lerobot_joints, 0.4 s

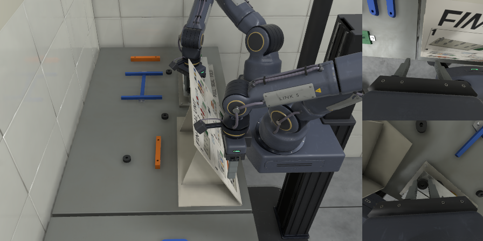R joints 46 51 68 131 -76 69 29, 331 -171 933, 0 1 -100, 69 -72 0, 27. L joints -48 -22 -55 132 -42 66 14, 252 327 1043, 0 0 -100, 0 -100 0, 65. Torso joints 581. Base. Camera 405 976 1759, -2 -76 -65, -100 3 0
{"right_j1.pos": 46.0, "right_j2.pos": 51.3, "right_j3.pos": 67.5, "right_j4.pos": 130.7, "right_j5.pos": -76.5, "right_j6.pos": 69.3, "right_j7.pos": 28.9, "right_grip.pos": 24, "left_j1.pos": -47.9, "left_j2.pos": -21.9, "left_j3.pos": -55.1, "left_j4.pos": 132.0, "left_j5.pos": -42.1, "left_j6.pos": 65.9, "left_j7.pos": 14.2, "left_grip.pos": 59, "t1.pos": 581.1, "forward.pos": 0.0, "left.pos": 0.0, "turn_left.pos": 0.0}

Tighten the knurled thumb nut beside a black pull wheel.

{"right_j1.pos": 43.8, "right_j2.pos": 47.5, "right_j3.pos": 63.9, "right_j4.pos": 130.8, "right_j5.pos": -74.5, "right_j6.pos": 65.2, "right_j7.pos": 76.4, "right_grip.pos": 0, "left_j1.pos": -47.9, "left_j2.pos": -21.9, "left_j3.pos": -55.0, "left_j4.pos": 131.9, "left_j5.pos": -42.0, "left_j6.pos": 66.0, "left_j7.pos": 14.2, "left_grip.pos": 59, "t1.pos": 580.9, "forward.pos": -0.1, "left.pos": -0.1, "turn_left.pos": 0.0}
